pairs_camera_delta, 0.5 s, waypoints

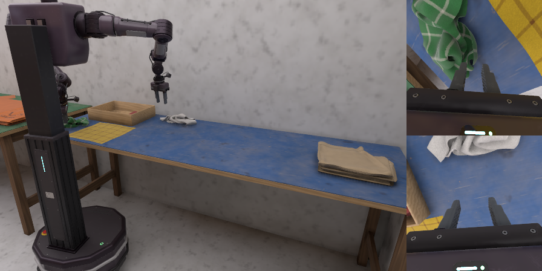R -261 -216 1737, 5 89 46, 85 20 -49, 50. L -860 -98 1728, -11 76 64, 26 65 -72, 26. Base. Camera 576, 0 -94 -35

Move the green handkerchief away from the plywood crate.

R: position x=+0 y=+0 z=+0 | L: position x=+0 y=+10 z=+12 rotation rx=-13.5 ry=-0.1 rz=-5.0 grip=-3 | base forward=+0 left=+0 turn_left=+0.0
